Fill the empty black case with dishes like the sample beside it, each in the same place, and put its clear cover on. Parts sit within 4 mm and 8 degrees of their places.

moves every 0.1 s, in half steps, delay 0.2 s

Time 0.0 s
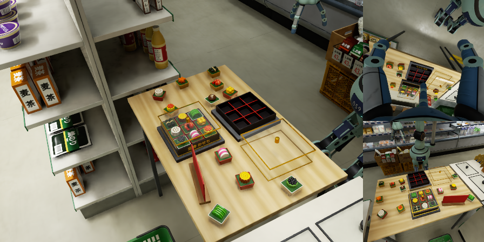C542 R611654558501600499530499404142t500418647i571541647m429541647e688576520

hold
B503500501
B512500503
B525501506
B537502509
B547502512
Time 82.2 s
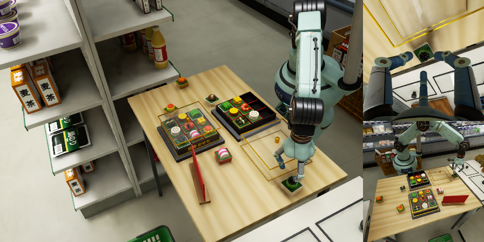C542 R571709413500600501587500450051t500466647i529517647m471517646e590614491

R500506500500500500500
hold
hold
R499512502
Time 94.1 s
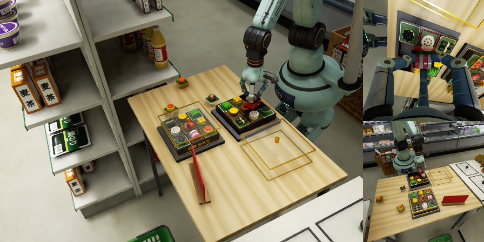C542 R551698498499600499403499477033t500474646i522513646m480511645e597578548

R516524527501522498500i494491497m500499500
R505516510501510498500t500506498i495492497m499500500
Ri495493497
Rm499500500
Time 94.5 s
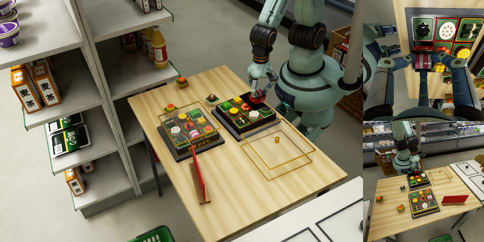C542 R559702511500600500400500506034t500474646i523513646m480512645e602576554

Ri494493497m503498499
R499502497
R501516498500498500500
R500530500
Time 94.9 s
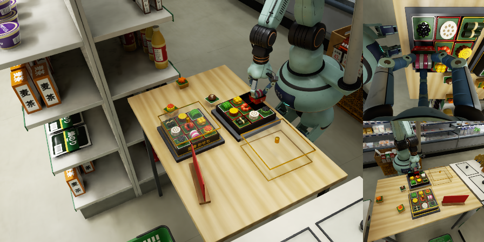C542 R560703511500600500400500506034t500474646i523513646m480511645e602577554

R500540500500498500500
R498542499500496500500
R500538500t500507498i493492497
R500532500
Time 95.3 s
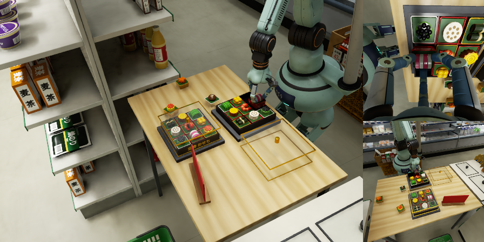C542 R560709511500600500400500505034t500474646i523513646m480511645e598578550

R500520500
R500512500t500507497i493492496
Rt500505498i494493497m499500500
Rt500506498i493492497m501499500
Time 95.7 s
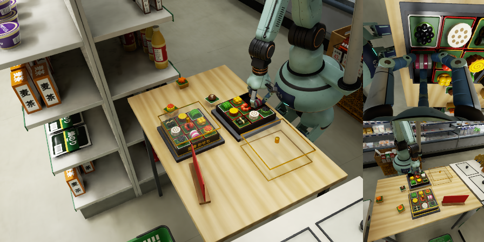C542 R560715511501600500400501504034t500474646i523513646m481511645e593580546

Rt500507497i492492496m503498499
Rt500508497i490491495m504497498
Rt500506498i493493497m503498499
Rt500502500i498498499m501499500
R500500500t500499500i501501500m499501500
R500496500t500497500i503502500m497502500
R500490500t500495500i504502500m495503500
R500480500t500494500i505503500m493504501
R497472501m494504502
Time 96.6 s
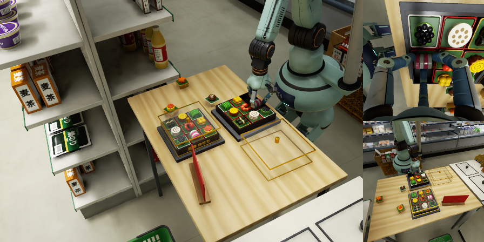C542 R560715511500600500400500504036t500473646i525514646m480512644e593580546

R476462504i502501500m495503502
R451458507
R424464509500496500500
R406474510500492500500
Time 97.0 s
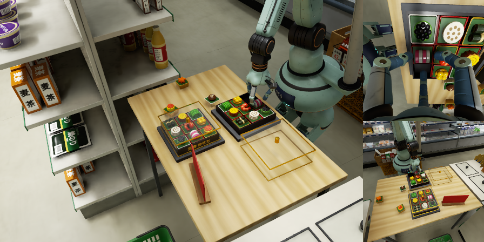C542 R558709511500600500400500504050t500467646i530517646m472516646e597578549

R398484512502490501500
R395488512502488501500
R398492512501488503500
R395496512501486503500
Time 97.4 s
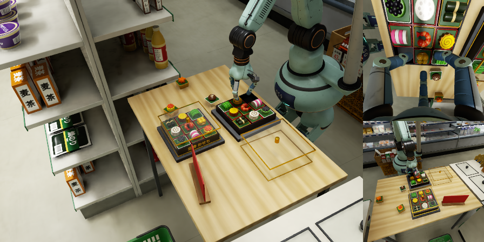C542 R539703513501600500400501499051t500466646i530517646m471517646e591580548

R395498512502486501500
R395500512502486501500
R398504512501486503500
R398506512501486503500
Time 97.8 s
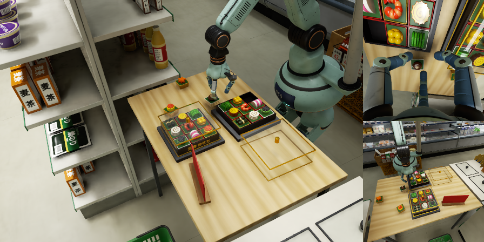C542 R516702515501600500401501488051t500466646i530517646m471517646e579585544

R395506512499486502500
R397510511499486502500
R398514512501488503500
R401520511502488501500
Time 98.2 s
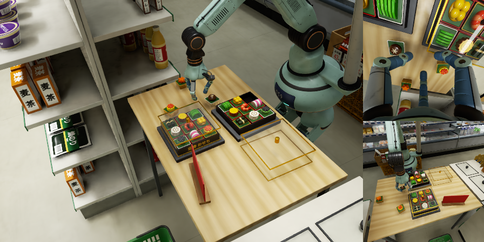C542 R494703518501600500402501478051t500466646i530517646m471517646e564595542

R406528510502488501500
R419534508501490503500
R450534504
R480528502499496502500
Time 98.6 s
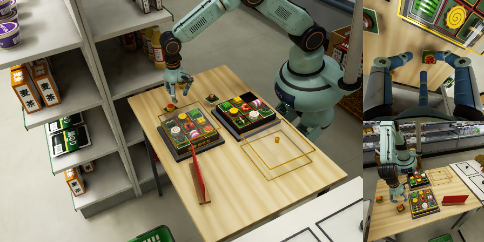C542 R472708520501600500405501469051t500466646i530517646m471517646e549609541

R496516500
hold
hold
hold
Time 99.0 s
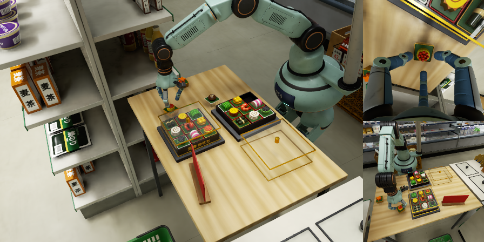C542 R465713521500600500406500465051t500466646i530517646m471517646e543616540

R500512500
R500524500
R500530500
R500530500
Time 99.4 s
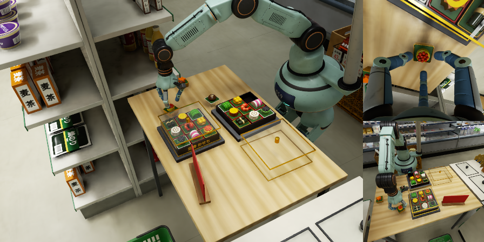C542 R465715521500600500406500465051t500466646i530517646m471517646e543617540

R500522500
R500514500
R500506500
hold
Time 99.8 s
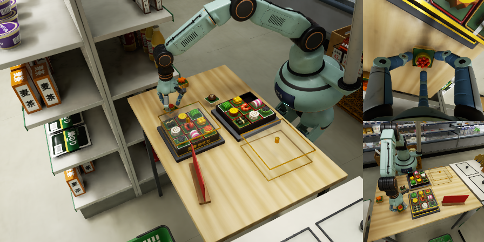C542 R465721521500600500406500466051t500466646i530517646m471517646e542619540

hold
R500504500t500505500i495498500m505497500
R500508500t500511500i490495500m510494500
R500508500t500511500i490495500m510494500
Rt500501500i498499499m502499499
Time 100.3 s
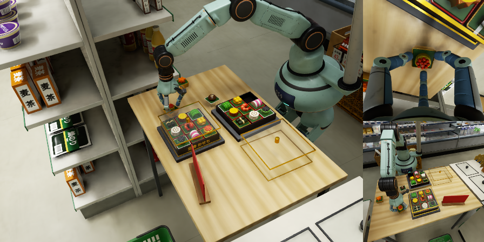C542 R465721521500600500406500466051t500467646i529517646m471517646e541620540

Rt500502499i496497498m505497498
Rt500506497i492495496m509494495
Ri491495497
R500496500t500507498m509495497
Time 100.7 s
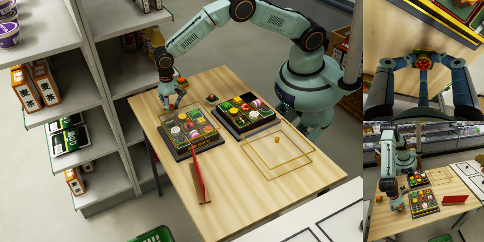C542 R465722521500600500406500466034t500474646i522513646m479513646e541620540

R500484500
R504466500t500505499i494497498m507496498
R521440501500502500500m506496498
R541422502t500505498m507496497
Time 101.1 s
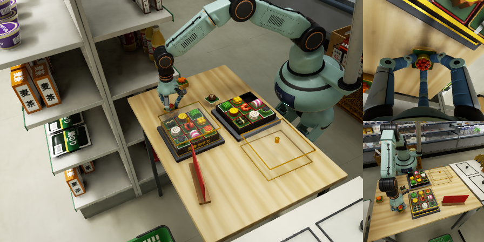C542 R465721521500600500406500466031t500476646i520512646m480512646e541619540

R567422502500504500500t500506498i492496497m508495497
R586432502500506500500t500507497i491495496m509494495
R599446503500508500500
R607458503501510498500
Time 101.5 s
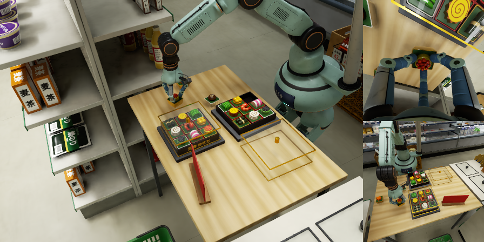C542 R474707521499600500406499467031t500476646i521512646m480512646e551607541

R609470502499510497500m509494496
R611476503499510497500
R613482505501512498500
R614488503501512498500
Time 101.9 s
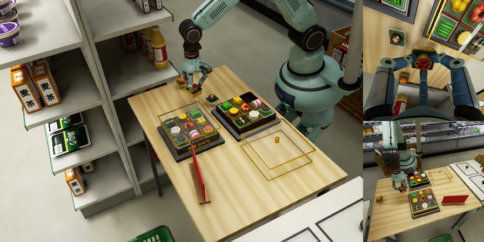C542 R496697522499600500404499474031t500476646i520511646m480512646e570590544

R614494503499510497500
R614500503499510497500
R614506503501512498500
R612510502501510498500
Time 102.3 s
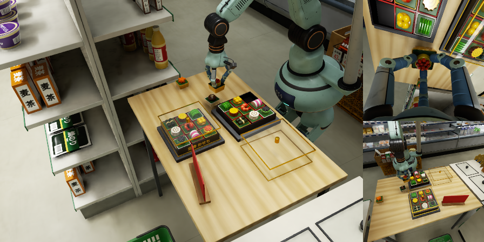C542 R521694523499600500402499482031t500476646i520511645m480512646e588581549

R607522503499510497500
R592532503499508497500
R558536501499506497500
R526532500
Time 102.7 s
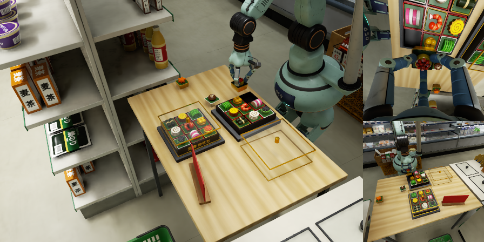C542 R545696524499600500401499490031t500476646i520511645m480512646e603576555

R507520500t500506498i493496497m507496497
Rt500505498i494497498m506497498
hold
R500500500
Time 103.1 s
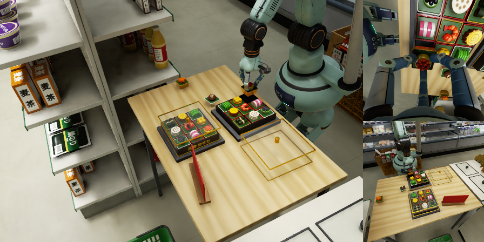C542 R553702524500600500400500492031t500476646i520511645m480512646e604576556

R498502499m506496498
R498516499500502500500
R498530499
R498538499
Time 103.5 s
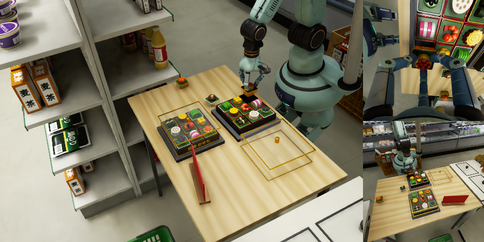C542 R553703524500600500400500492031t500476646i520512646m480512646e604576555

R498542499
R500538500
R500530500i493496497m508495497
R500520500t500504499i494497498m506496498
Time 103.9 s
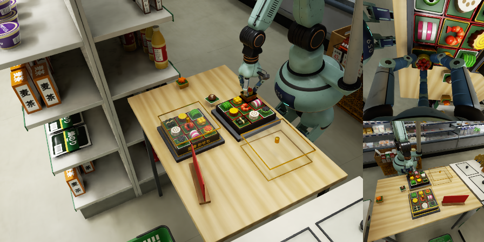C542 R553711524500600500400500493032t500476646i520512646m480512646e597578551

R500512500
Rm506496497
R500502500
hold
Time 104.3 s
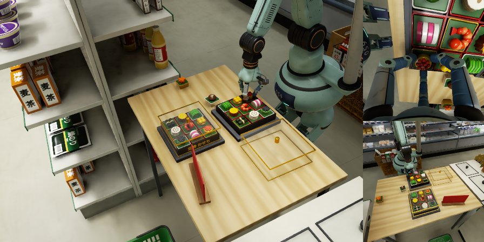C542 R553715524500600500400500493032t500475646i520512646m480512646e593579549

hold
R500498500t500504498i496498498m505497498
Rt500501500i499499500m502499500
R500494500t500499500i501501500m499501500
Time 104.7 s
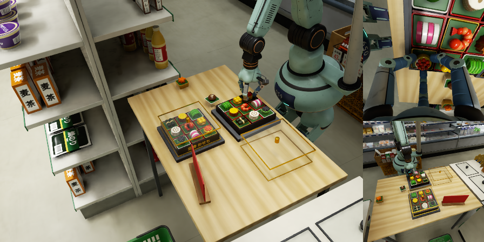C542 R553716524500600500400500493032t500475646i520512646m480512646e593579549

R500488500t500497500i503502500m497502500
R500480500t500495500i504503500m496502500
R502470497t500492500i507504500m493504500
R506460475500502500500t500494500
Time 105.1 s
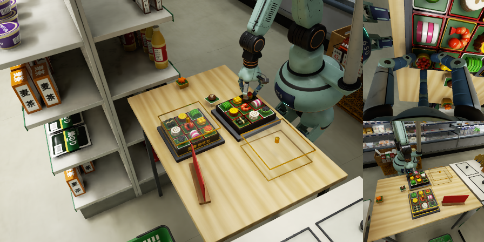C542 R553714524500600500400500493036t500473646i522513646m478513646e594579549

R510454450
R514462424m498501500
R518472407500502500500
R519482398
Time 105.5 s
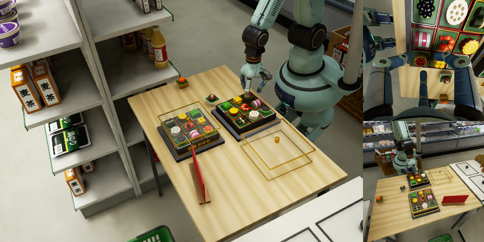C542 R554705516500600500400500494050t500466646i528517646m472516646e600577552

R518486396498502499500
R518490396498504499500
R519494394
R521498395498502499500
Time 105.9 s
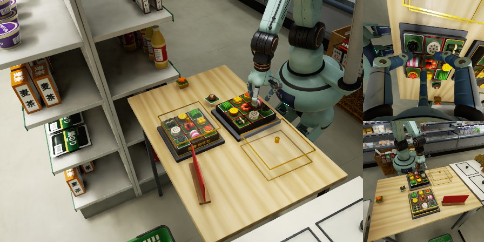C542 R558701495499600501400499495051t500466646i529517646m471517646e597578547

R520498397497502498500
R520500397497504498500
R520502397
R517504402
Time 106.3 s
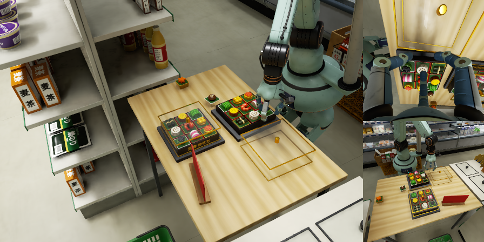C542 R563700472500600501400500498051t500466646i529517646m471517646e593582535

R515506412497502501500
R510510443
R506514468
R502510489500500500500
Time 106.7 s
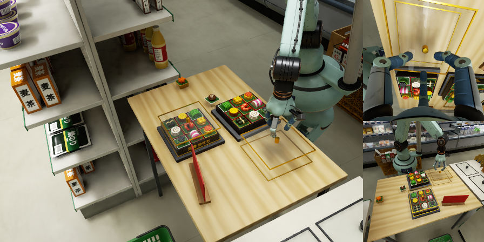C542 R566702452500600500400500499051t500466646i529517646m471517646e590588522

hold
hold
R500514504t500504500i497498500m504498500
R499528506
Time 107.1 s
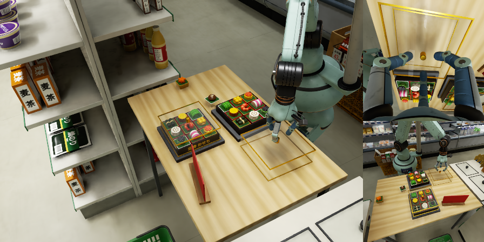C542 R567703450500600500400500500051t500466646i529517646m471517646e590591518

R499534506t500504500i497498500m504498500
R498532503t500504500i497498500m504498500
R499524502t500504500i497498500m504498500
R500514500t500504500i497498500m503498500
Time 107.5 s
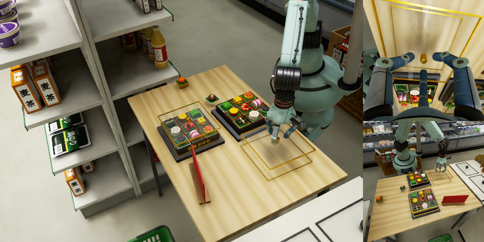C542 R567709451500600500400500499043t500471646i526515646m475515646e589592517

R500506500t500501500
Rt500504499i494497498m506496498
Rt500501500i499500500m502499500
R500500500t500504499i496498499m505497498
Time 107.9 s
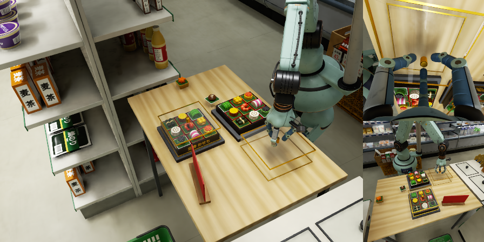C542 R567712451500600500400500499035t500474646i523513646m478513646e588593515

Rt500504501i498499501m503498501
R500502500t500510501i492495501m508495501
Rt500510501i492495501m508495501
Rt500505500i491495500m504498500
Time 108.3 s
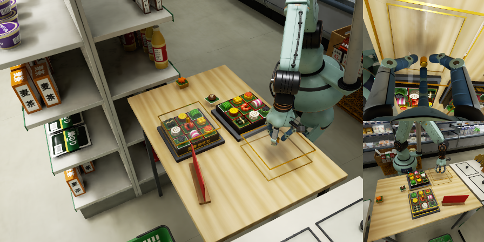C542 R567712451500600500400500500027t500478646i519511645m483510645e588593515

Ri496497500m504498500
Rt500506497i495497497m505497497
Rt500510495i490494493m510494494
Rt500511495i489493493m511494493
Rm509495494
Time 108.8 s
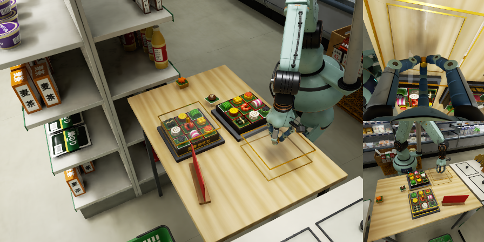C542 R567712451500600500400500499012t500485647i513508647m489506647e588593515

R499490502
R501478503
R501456503m509494495
R499438506t500510495i489492493m510494494
R492418521t500511494i487491492m512493493
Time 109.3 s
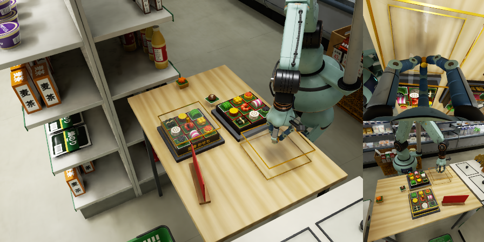C542 R567710451500600500400500500011t500486646i513508646m490506646e589592516

R484412537501500498500t500513494i486490491m513492492
R477422556504498498500i485490490
R470438571m513492492
R465460582506496499500t500513493i485489490
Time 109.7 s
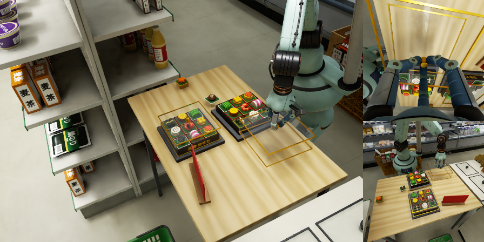C542 R565697454500600500400500499010t500487646i513508646m490506646e592586526

R463474590
R460490593506498499500
R460502593506496499500
R460514593506496499500
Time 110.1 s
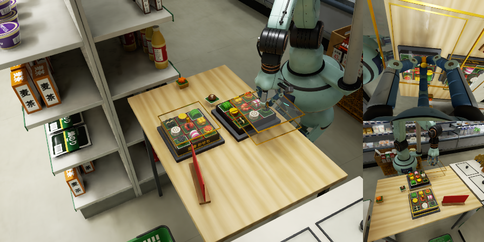C542 R558685470501600503400501497010t500487646i512508646m490505646e594581539

R463520590506498499500
R466522578506498499500
R473522561504496500500
R484522537
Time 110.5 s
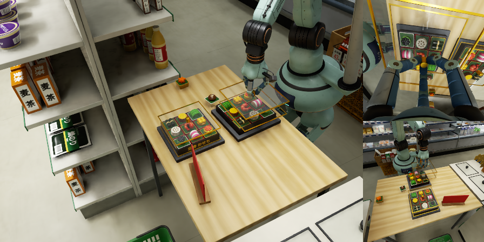C542 R549687492503600506400503495010t500487646i512508646m490506646e596579546

R493518515
R500510504503500499500
Ri486488490
hold
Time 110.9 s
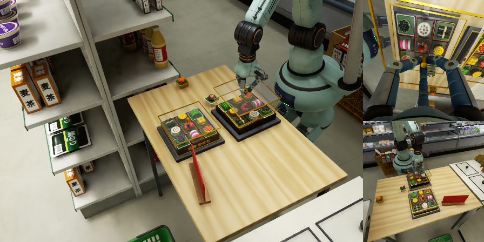C542 R545692501503600507400503493010t500487646i512508646m490506646e595579547

hold
R500500500
R500504500500498500500
R500508500499498497500
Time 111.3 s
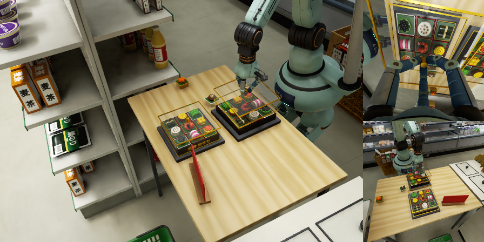C542 R545692502503600508400504493010t500487646i513508646m490506646e595579547

R502510501499498497500
R501510503499496497500
R501508503
R502508501
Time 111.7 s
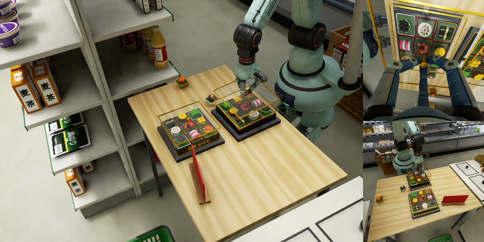C542 R545694502504600508400505492010t500487646i513508646m490506646e594580546

R500508500
R500508500
R501508503
R503506507
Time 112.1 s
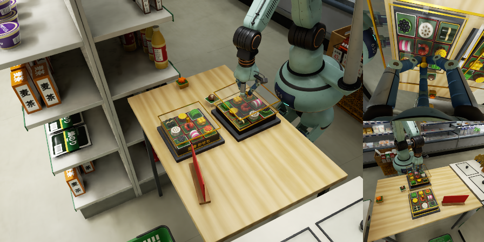C542 R546696502505600508401505491010t500487646i513508646m490505646e592580545

R505504508
R503504507
R500504507
R501506506
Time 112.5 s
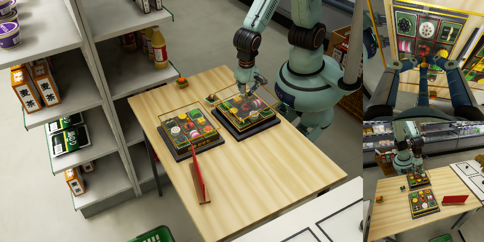C542 R546698503505600508401506491010t500487646i513508646m490505646e592580545

R502508504498500499500
R502508504497498501500
R501508503496500502500
R502508501494500501500i487487490m512493493
